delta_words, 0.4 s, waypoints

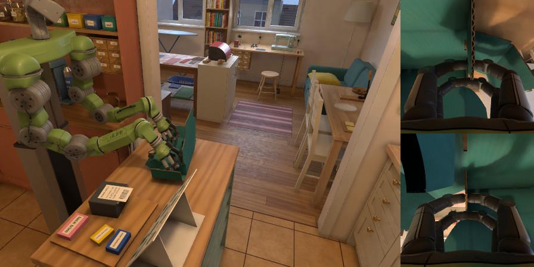R -77 756 965, 65 75 -9, 15 -1 99, 0, tips 18 -8 130, 18 6 130, -18 5 129, -18 -5 129. L -114 751 1193, 58 81 -3, 14 -6 99, 0, tips 20 9 129, 18 -6 128, -18 -5 129, -18 5 129. Base. Camera 808, 2 51 86, 100 -3 0

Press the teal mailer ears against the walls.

R left 3 down 17 tipleft 1t500517486i500475479m500476482r500524481 L right 17 down 22 near 2 tipnear 1 cw 1 tipright 6t499484489i500525482m500524479r500476481 B500500500
